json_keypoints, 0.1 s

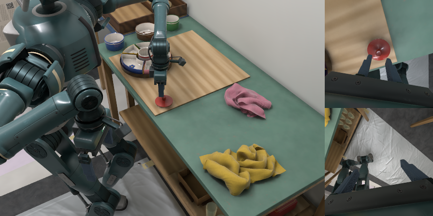R 304 -372 328, 0 0 -100, 0 -100 0, 110. L 316 197 76, -1 0 -100, 17 -99 0, 36. Base. Camera 598 -861 994, -19 71 -68, 97 23 -3
{"right": {"points": [304.0, -372.2, 448.1, 304.0, -307.3, 328.1, 304.0, -437.3, 328.1]}, "left": {"points": [316.9, 197.6, 196.2, 321.0, 169.4, 76.3, 311.5, 225.0, 76.1]}, "base": [0.0, 0.0, 0.000]}

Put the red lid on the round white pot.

{"right": {"points": [304.0, -372.2, 448.1, 304.0, -307.2, 328.1, 304.1, -437.2, 328.1]}, "left": {"points": [321.7, 201.0, 183.9, 325.9, 172.6, 64.1, 316.4, 228.2, 63.8]}, "base": [-0.1, -0.1, 0.000]}
